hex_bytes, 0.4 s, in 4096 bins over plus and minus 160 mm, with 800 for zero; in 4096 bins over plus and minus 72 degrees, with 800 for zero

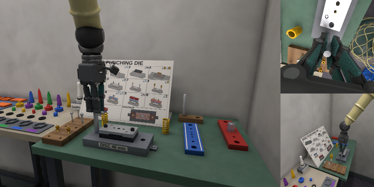R -154 188 564, 0 100 0, -29 0 -96, 11. Base. Camera 1114, 0 24 97, 100 0 0

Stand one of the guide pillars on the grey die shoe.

7F680286E7F87FD801FFF800800800
